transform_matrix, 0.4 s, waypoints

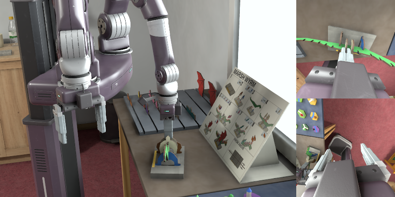R 166 -440 288, 0 0 -100, -71 -71 0, 94. L 303 -21 93, 0 0 -100, 13 -99 0, 4. Base. Camera 553 -1306 719, -23 91 -35, 97 23 -4
right matrix: 0.709 -0.705 0.002 0.166 -0.705 -0.709 0.000 -0.440 0.002 -0.001 -1.000 0.288; gripper: 0.094
left matrix: 0.991 0.131 0.003 0.303 0.131 -0.991 0.000 -0.021 0.003 0.001 -1.000 0.093; gripper: 0.004
base: 0.000 0.000 0.000

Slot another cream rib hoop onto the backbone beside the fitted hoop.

right matrix: 0.709 -0.705 0.002 0.166 -0.705 -0.709 -0.002 -0.440 0.003 -0.001 -1.000 0.288
left matrix: 0.991 0.131 0.004 0.302 0.131 -0.991 -0.001 -0.021 0.004 0.001 -1.000 0.091; gripper: 0.019
